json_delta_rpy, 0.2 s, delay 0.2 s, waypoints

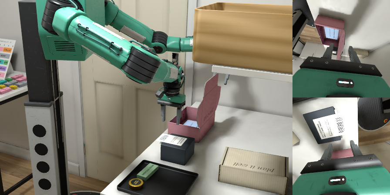R 488 -102 139, 0 0 -100, -94 35 1, 58. L 717 248 217, -20 -54 -82, 94 -33 -1, 50. Base. Camera 546 -1505 749, -11 93 -34, 99 12 1

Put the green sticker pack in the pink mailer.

{"right": {"position": {"x": -32.3, "y": -91.5, "z": -1.1}, "rotation": {"roll": 0.1, "pitch": 0.1, "yaw": 0.1}}, "left": {"position": {"x": 0.2, "y": 0.1, "z": -0.1}, "rotation": {"roll": 0.3, "pitch": -0.3, "yaw": 0.5}}, "base": {"forward": -0.2, "left": 0.0, "turn_left": 0.0}}
